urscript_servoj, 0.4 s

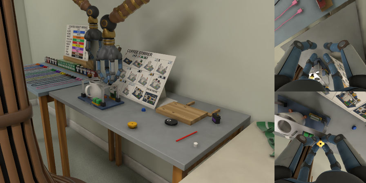R joints 25 91 -135 130 58 -56 -133, 400 -86 147, -1 0 -100, -39 -92 0, 18, tips 0 -18 178, 19 -1 178, 2 20 178, -19 1 179. L joints 52 100 -128 114 82 -52 -102, 576 310 207, 0 0 -100, 96 28 0, 36, tips 0 28 179, 28 0 179, 0 -27 179, -28 0 178. Torso joints 523. Base. Camera -281 -1000 452, 66 68 -31, 72 -69 1
servoj([0.4394, 1.5890, -2.3551, 2.2613, 1.0197, -0.9787, -2.3300]) # right
rq_move(231) # right
set_thumb([0.000, -0.018, 0.178]) # right
set_index([0.019, -0.001, 0.178]) # right
set_middle([0.002, 0.020, 0.178]) # right
set_ring([-0.019, 0.001, 0.179]) # right
servoj([0.9064, 1.7426, -2.2288, 1.9977, 1.4391, -0.9010, -1.7792]) # left
rq_move(208) # left
set_thumb([0.000, 0.028, 0.179]) # left
set_index([0.028, 0.000, 0.179]) # left
set_middle([0.000, -0.027, 0.179]) # left
set_ring([-0.028, 0.000, 0.178]) # left
set_torso([0.523])
set_base([0.000, 0.000, 0.0000])

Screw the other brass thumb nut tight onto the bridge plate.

servoj([0.5867, 1.4170, -2.2396, 2.2625, 0.9870, -1.1869, -1.6013]) # right
rq_move(251) # right
set_thumb([0.000, -0.004, 0.170]) # right
set_index([-0.001, 0.000, 0.166]) # right
set_middle([-0.001, -0.001, 0.166]) # right
set_ring([0.003, -0.001, 0.166]) # right
servoj([0.9069, 1.7424, -2.2292, 1.9972, 1.4392, -0.9007, -1.7803]) # left
set_base([0.000, 0.000, 0.0003])
